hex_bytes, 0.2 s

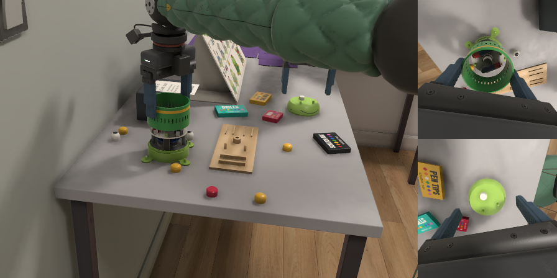R 281 412 1141, 0 100 0, 100 0 3, 108. L -68 361 867, 0 100 -1, 66 0 75, 87. Camera 474, 2 45 89, 100 -4 0

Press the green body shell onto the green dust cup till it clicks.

7F57FC7FA8008008010528028028008008008013A8
